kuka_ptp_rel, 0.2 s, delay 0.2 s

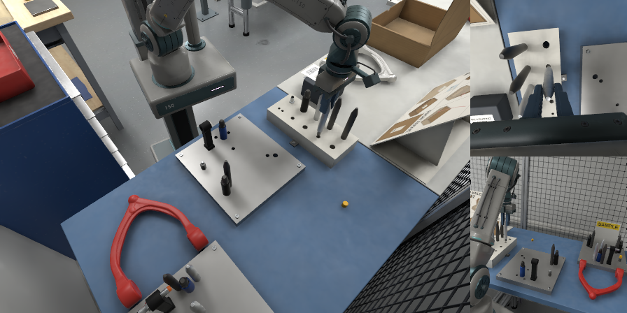R joints -14 38 26 79 -17 66 30, 567 297 183, 0 1 -100, 21 -98 -1, 18. Torso joints 507. Camera 934 -162 711, -53 24 -81, 47 88 -4

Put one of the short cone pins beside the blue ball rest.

PTP_REL {A1 4.07, A2 -4.88, A3 0.29, A4 7.39, A5 1.65, A6 -2.75, A7 -2.69}
GRIP(0.4)
